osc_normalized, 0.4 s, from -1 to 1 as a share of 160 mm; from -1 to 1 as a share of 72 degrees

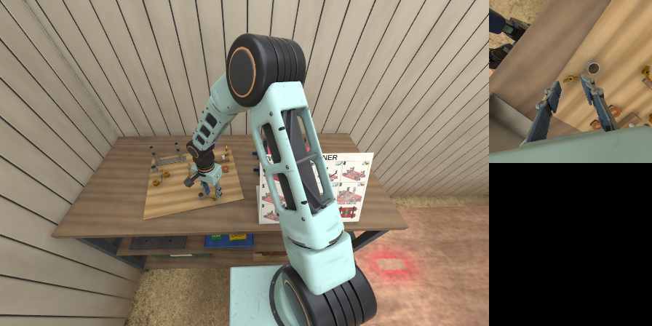R 417 257 63, 0 0 -100, 46 89 0, 46. Base. Head -2 48. Camera -2 132 728, 66 -2 -75, -3 -100 0

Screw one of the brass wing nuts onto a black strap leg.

[-0.001, 0.001, -0.133, 0.000, 0.000, 0.000, 0.33, 0.000, 0.000, 0.000, 0.000, 0.000]
